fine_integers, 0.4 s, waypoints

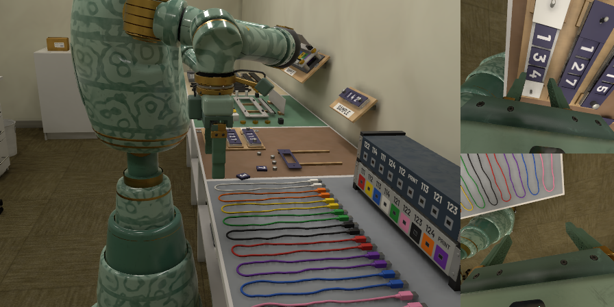R 159 -580 289, 0 0 -100, 0 -100 0, 110. L 274 327 46, 0 1 -100, 100 -1 0, 44. Base. Camera 74 -1277 557, 15 93 -34, 99 -15 3
15924,-57972,28949,-31414,15,-73,11000,27421,32693,4575,-22286,-22086,-131,4414,0,0,0

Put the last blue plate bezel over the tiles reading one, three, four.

15936,-57990,28929,-31411,13,-68,11000,39156,23509,6610,-22479,-21886,-96,5908,-1,-3,-4
